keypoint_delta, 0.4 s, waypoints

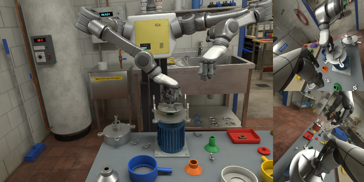R 129 360 850, -1 100 0, 97 1 -23, 0, tips 18 38 122, 19 63 123, 7 47 71, -11 45 62. L 296 261 857, 0 100 1, 78 0 63, 9, tips 17 -33 122, 18 -69 124, 7 -47 80, -11 -43 72. Base. Camera 602, -2 32 95, 100 7 0

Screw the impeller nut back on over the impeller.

R499500504511500506493500492t501510496i501493497m500501497r500501499 L499500500503499502497499496t500500500i500500501m500500500r500500500 B500500500
